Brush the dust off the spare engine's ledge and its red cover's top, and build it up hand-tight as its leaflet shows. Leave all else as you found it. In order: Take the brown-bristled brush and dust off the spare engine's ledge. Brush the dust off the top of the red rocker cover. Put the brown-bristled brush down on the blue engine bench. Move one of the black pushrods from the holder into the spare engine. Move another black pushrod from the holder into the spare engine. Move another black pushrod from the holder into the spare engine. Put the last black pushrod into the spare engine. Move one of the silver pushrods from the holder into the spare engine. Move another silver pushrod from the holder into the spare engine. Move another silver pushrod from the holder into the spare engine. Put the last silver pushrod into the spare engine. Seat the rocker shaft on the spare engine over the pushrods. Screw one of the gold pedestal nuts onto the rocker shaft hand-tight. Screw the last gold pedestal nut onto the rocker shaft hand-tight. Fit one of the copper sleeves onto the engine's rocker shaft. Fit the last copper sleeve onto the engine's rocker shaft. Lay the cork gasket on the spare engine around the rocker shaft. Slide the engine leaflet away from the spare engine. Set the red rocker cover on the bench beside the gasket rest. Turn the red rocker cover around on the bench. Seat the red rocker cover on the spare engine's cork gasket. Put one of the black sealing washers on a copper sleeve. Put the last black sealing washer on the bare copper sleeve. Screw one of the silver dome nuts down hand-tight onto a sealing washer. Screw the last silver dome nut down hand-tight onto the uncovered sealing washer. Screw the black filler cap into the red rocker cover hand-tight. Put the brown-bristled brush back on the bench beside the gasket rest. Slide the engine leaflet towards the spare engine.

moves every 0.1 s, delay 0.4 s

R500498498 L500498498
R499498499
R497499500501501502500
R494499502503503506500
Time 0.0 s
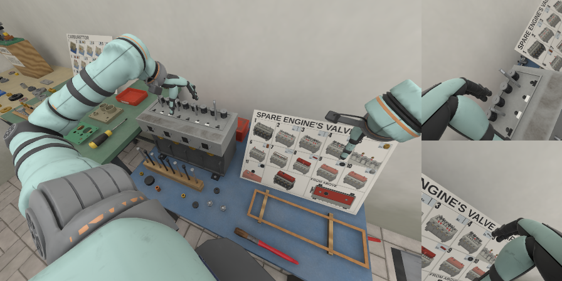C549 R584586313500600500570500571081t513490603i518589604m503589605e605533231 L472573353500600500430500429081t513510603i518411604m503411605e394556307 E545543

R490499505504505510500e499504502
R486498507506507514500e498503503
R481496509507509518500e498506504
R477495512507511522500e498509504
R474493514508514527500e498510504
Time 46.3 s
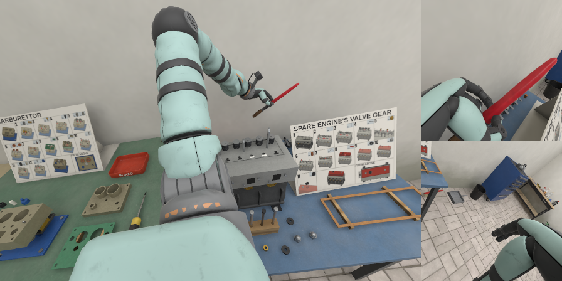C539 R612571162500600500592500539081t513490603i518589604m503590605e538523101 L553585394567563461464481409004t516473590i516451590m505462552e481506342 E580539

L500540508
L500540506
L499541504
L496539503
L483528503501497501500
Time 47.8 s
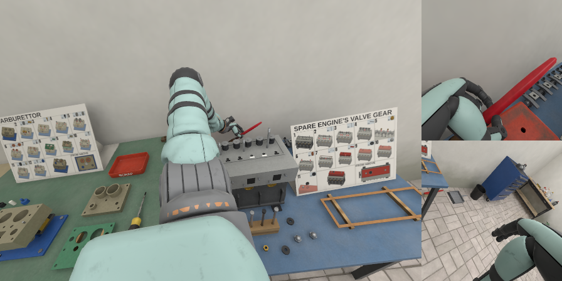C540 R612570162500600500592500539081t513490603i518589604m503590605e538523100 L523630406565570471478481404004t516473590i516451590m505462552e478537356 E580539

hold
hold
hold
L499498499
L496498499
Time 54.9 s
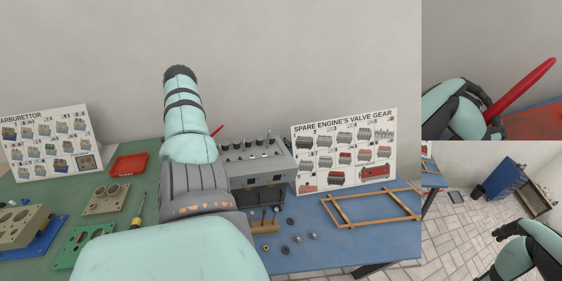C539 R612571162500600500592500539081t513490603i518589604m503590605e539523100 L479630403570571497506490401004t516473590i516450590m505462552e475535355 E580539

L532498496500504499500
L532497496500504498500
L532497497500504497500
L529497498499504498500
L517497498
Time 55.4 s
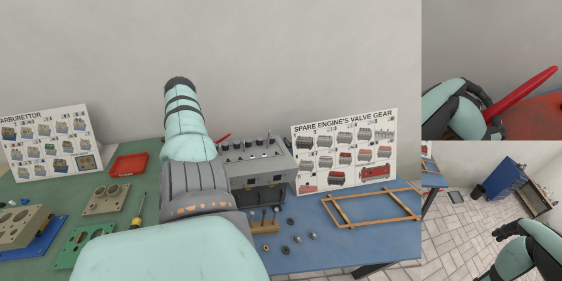C540 R612571162500600500592500539081t513490603i518589604m503590605e539523100 L488639402571570495503490401004t516473590i516450590m505462552e473542356 E580539

L505498498500501499500
hold
hold
L513498499500502499500
L527498498500503498500
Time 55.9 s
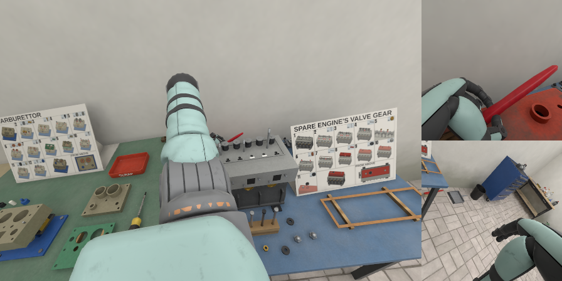C540 R612571162500600500592500539081t513490603i518589604m503590605e538523100 L502638401573568491497489401004t516473590i516450590m505462552e475540356 E580539

L532498497500504498500
L532497497500504498500
L532497497500504498500
L532497497499504498500
L531496497499504497500
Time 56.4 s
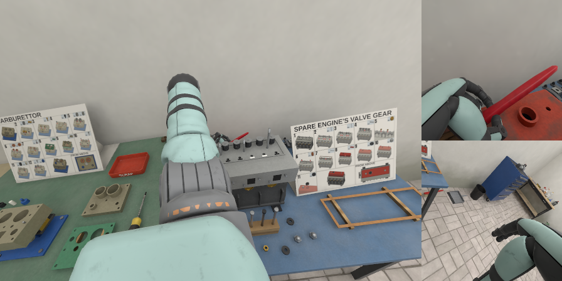C539 R612571162500600500592500539081t513490603i518589604m503590605e539523100 L510638400574567488494490401004t516473590i516450590m505462552e476541356 E580539

L528492497500504497500
L517481498
L509471499500501499500t502482490i503517489
L513473498500502499500
L523479497500504499500
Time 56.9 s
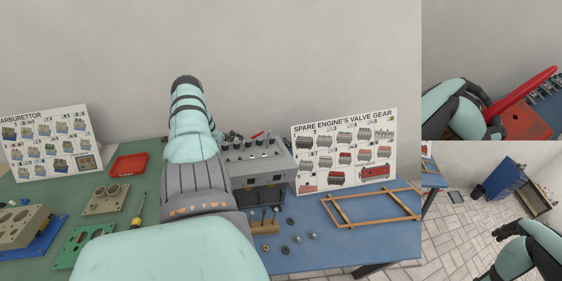C540 R612571162500600500592500539081t513490603i518589604m503590605e538523100 L528637398575563482485489402004t516473590i516450590m505462552e477542357 E580539

L537487497499505498500
L546495497499506497500
L542503498500506497500
L532511498500504497500e507526505
L519520498500502498500e508527504
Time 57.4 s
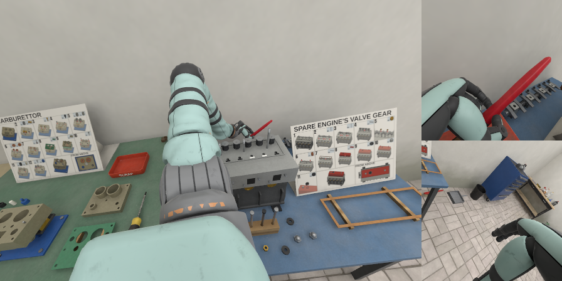C539 R612571162500600500592500539081t513490603i518589604m503590605e538523100 L539626398575562478480489403004t517473590i515451590m505462552e480534356 E580539

L510525499500501499500
L514518499500502499500
L523509498500503499500
L530502498500504498500t500481489
L530496498499504498500
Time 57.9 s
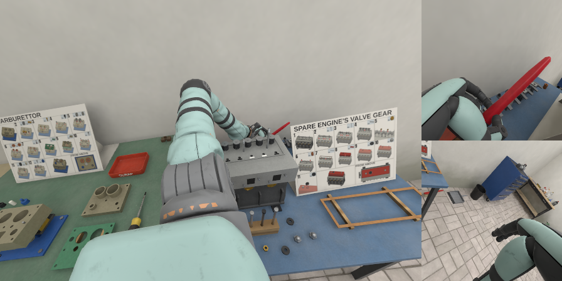C540 R612571162500600500592500539081t513490603i518589604m503590605e538523100 L557632396576558471472489405004t517473590i515451590m505462552e482546358 E580539

L520484498
L510473499500501499500
L503471499
L501475498
L500485498
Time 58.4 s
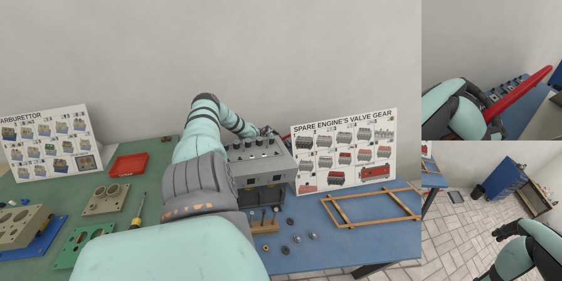C540 R612571162500600500592500539081t513490603i518589604m503590605e538523100 L571635395575556465465489407004t516473590i515451590m505462552e488558358 E580539

L500494499
hold
hold
L484498499500499501500
L468499499500497502500
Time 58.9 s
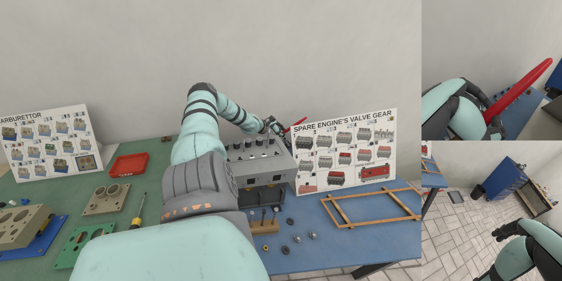C539 R612571162500600500592500539081t513490603i518589604m503590605e538523100 L573624395575556465465489407004t516473590i515451590m505462552e487549359 E580539

L457499499499496502500
L450500499499495503500
L447500499499495504500
L447500499499495504500
L447501499499495504500
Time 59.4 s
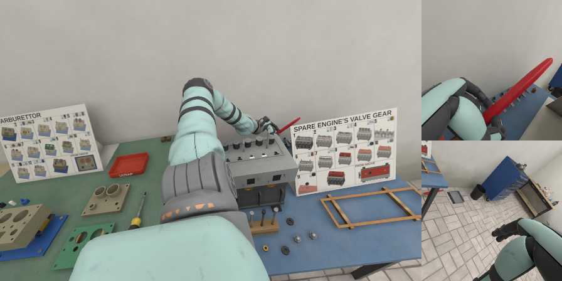C540 R612571162500600500592500539081t513490603i518589604m503590605e538523100 L564625395575557467468488406004t516473590i515451590m505462552e484546358 E580539

L446501499499496504500
L446500499498496504500
L446500500498495504500
L447501500499495504500
L447501499499495503500
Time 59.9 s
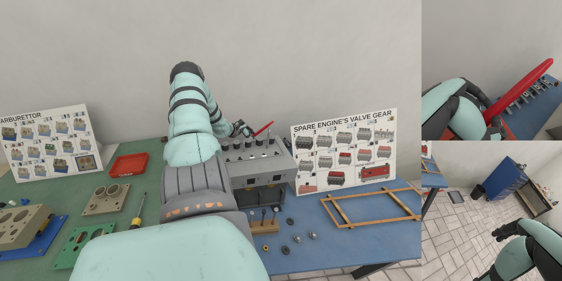C539 R612571162500600500592500539081t513490603i518589604m503590605e538523100 L535626396574562474479485404004t516473590i515451590m505462552e480533355 E580539

L447500499499495503500
L447500500500495504500
L446501500499495504500
L449502499499495504500
L463509499500496503500
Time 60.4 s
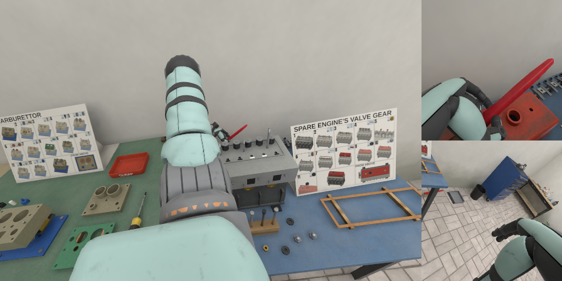C539 R612571162500600500592500539081t513490603i518589604m503590605e538523100 L505627396572567479489481402004t515473590i515451590m505462552e478529354 E580539

L478518499500498502500
L493525499
L504526499500500500500
L517515498500502499500
L527503497501503498500
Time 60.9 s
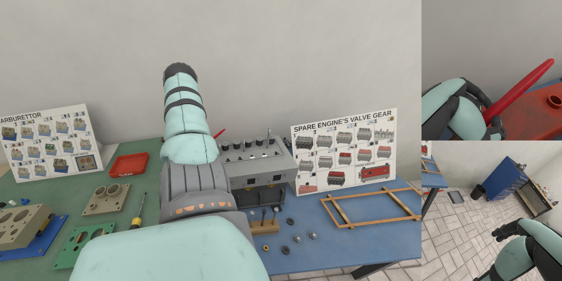C539 R612571162500600500592500539081t513490603i518589604m503590605e539523100 L480630396569571484498480402004t515473590i515451590m505462552e475533355 E580539

L531497497501503497500
L532496496500504497500
L532497496500504498500
L529497497501504498500
L517497498
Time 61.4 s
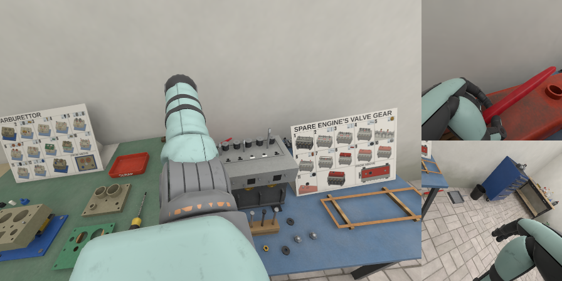C540 R612571162500600500592500539081t513490603i518589604m503590605e539523100 L488640396570570482495480402004t515473590i515451590m505462552e473541356 E580539

L505498499500501499500
hold
hold
L513498499500502499500
L527498497500503497500
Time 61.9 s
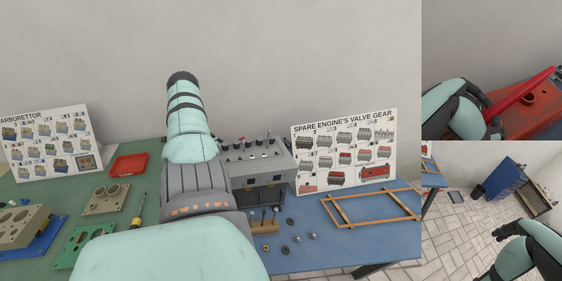C540 R612571162500600500592500539081t513490603i518589604m503590605e538523100 L502639394571568479489481402004t515473590i515451590m505462552e475539356 E580539

L532497497500504497500
L532497497500504497500
L531497497500504497500
L531496497500504497500
L530495497500504497500
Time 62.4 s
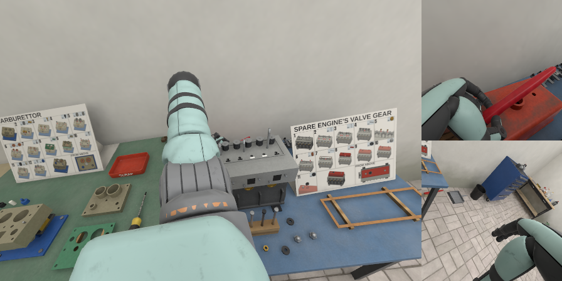C539 R612571162500600500592500539081t513490603i518589604m503590605e539523100 L510639394572565476485481403004t515473590i515451590m505462552e476539356 E580539

L528492497501504498500
L517482498501502499500
L508472499500501499500t501482490
L512472498499502498500
L523478497499503497500
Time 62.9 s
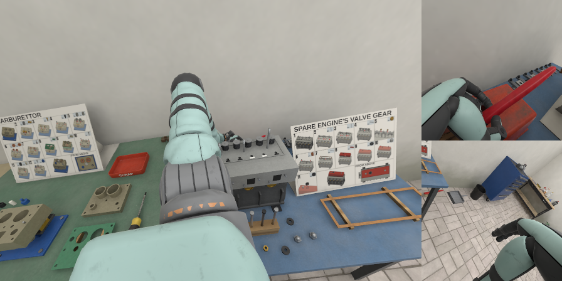C540 R612571162500600500592500539081t513490603i518589604m503590605e538523100 L528637392573562470476482405004t515473590i515451590m505462552e478541357 E580539

L537487497500505497500
L546495497500506496500
L542504497500505496500
L531512498500504497500
L518520499e509528505
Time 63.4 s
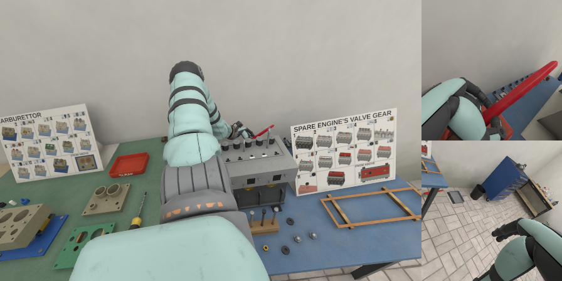C539 R612571162500600500592500539081t513490603i518589604m503590605e538523100 L539626391573560467471483406004t514473590i515451590m505462552e480533356 E580539

L509525499500501499500e510528504
L515518498500502499500
L524508498500503498500
L529501498500503498500
L529496498500503498500
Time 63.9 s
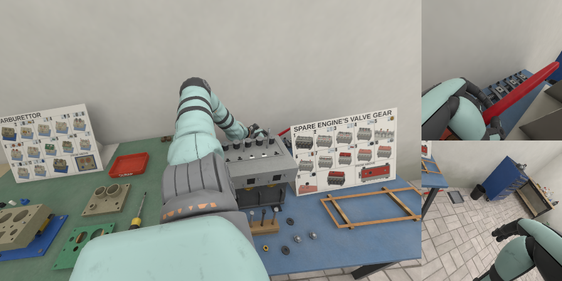C540 R612571162500600500592500539081t513490603i518589604m503590605e538523100 L556632390573556461463484408004t514473590i515451590m505462552e483545358 E580539

L520484499500502498500
L510473499
L503471499500501499500
L501475498
L500485498
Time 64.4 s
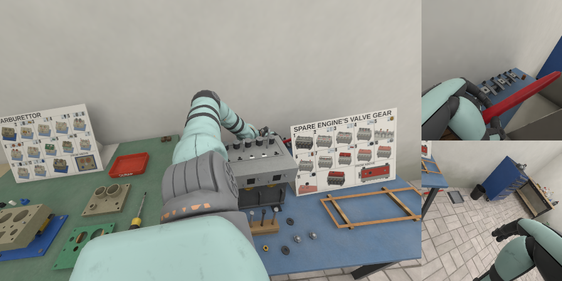C540 R612571162500600500592500539081t513490603i518589604m503590605e538523100 L570635389572553456457485411004t514473590i515451590m505462552e489556359 E580539

hold
hold
hold
L485498500500498501500
L469499500499496502500
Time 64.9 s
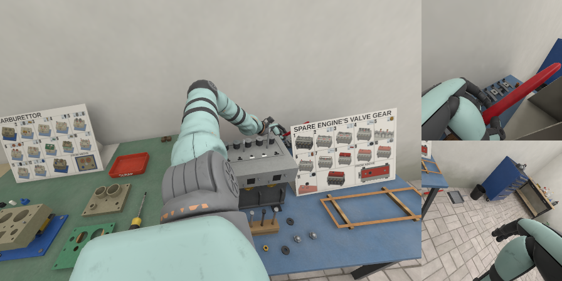C539 R612571162500600500592500539081t513490603i518589604m503590605e538523100 L572624389573552455456485411004t514473590i515451590m505462552e488548359 E580539

L456500500499495503500
L449500501498494504500
L447500501498494504500
L446501501498494504500
L446501501498494504500
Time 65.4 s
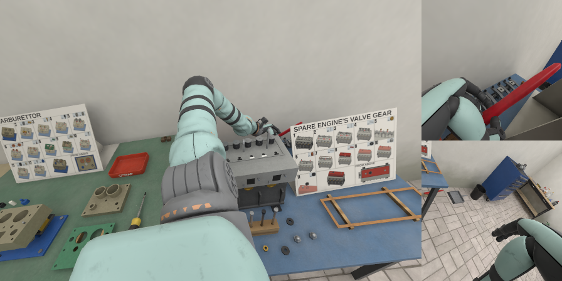C540 R612571162500600500592500539081t513490603i518589604m503590605e538523100 L563624389573554458460483410004t514473590i515451590m505462552e485544358 E580539

L446500501498494504500
L446500501498494505500
L446501500498494505500
L446501501498493504500
L447501501498493504500
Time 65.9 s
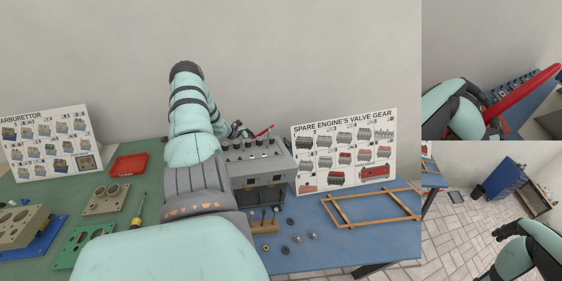C539 R612571162500600500592500539081t513490603i518589604m503590605e538523100 L534626391574558465473478406004t514473590i515451590m505462552e479533355 E580539

L447501501498494504500
L447501501498494504500
L447501501498493504500t504481489
L450503501498494504500
L466511500499496503500
